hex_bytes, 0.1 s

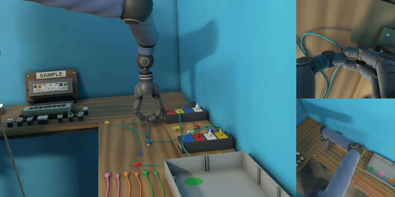R -27 515 1671, 1 100 -1, 96 0 28, 0, tips 0 -9 159, 15 5 160, -15 4 161. Base. Camera 537, -2 24 97, 100 6 0

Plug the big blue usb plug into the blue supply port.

800800800800800800F708007B980C80084780680084E806800800800
